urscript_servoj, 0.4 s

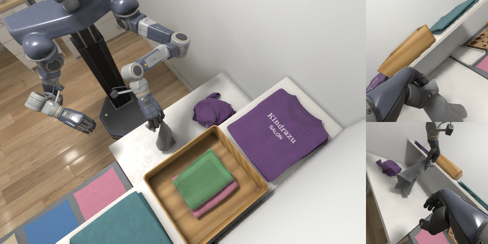R joints 83 29 -50 131 71 -93 -22, 384 -228 289, 28 19 -94, 77 54 34, 30, tips 15 24 124, 21 69 126, 4 69 125, -13 70 122, -27 72 109. L joints 18 89 -71 90 46 -86 59, 583 13 370, 20 -2 -98, -97 11 -20, 5, tips 14 -40 122, 21 -58 124, 4 -61 126, -13 -57 121, -28 -57 109. Torso joints 602. Base. Camera 960 -88 1286, -30 21 -93, 58 81 0
servoj([1.4437, 0.5050, -0.8657, 2.2882, 1.2345, -1.6307, -0.3797]) # right
rq_move(176) # right
set_thumb([0.015, 0.024, 0.124]) # right
set_index([0.021, 0.069, 0.126]) # right
set_middle([0.004, 0.069, 0.125]) # right
set_ring([-0.013, 0.070, 0.122]) # right
set_little([-0.027, 0.072, 0.109]) # right
servoj([0.3096, 1.5569, -1.2308, 1.5650, 0.8018, -1.4970, 1.0337]) # left
rq_move(242) # left
set_thumb([0.014, -0.040, 0.122]) # left
set_index([0.021, -0.058, 0.124]) # left
set_middle([0.004, -0.061, 0.126]) # left
set_ring([-0.013, -0.057, 0.121]) # left
set_little([-0.028, -0.057, 0.109]) # left
set_torso([0.602])
set_base([0.000, 0.000, 0.0000])

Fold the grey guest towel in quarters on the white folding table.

servoj([1.4421, 0.5083, -0.8643, 2.2886, 1.2364, -1.6307, -0.3757]) # right
rq_move(175) # right
set_middle([0.004, 0.069, 0.124]) # right
set_ring([-0.013, 0.071, 0.122]) # right
servoj([0.2455, 1.7097, -1.1388, 1.4437, 0.8977, -1.6423, 1.0181]) # left
rq_move(255) # left
set_thumb([0.017, -0.054, 0.117]) # left
set_index([0.021, -0.049, 0.121]) # left
set_middle([0.005, -0.054, 0.122]) # left
set_ring([-0.012, -0.056, 0.121]) # left
set_torso([0.601])
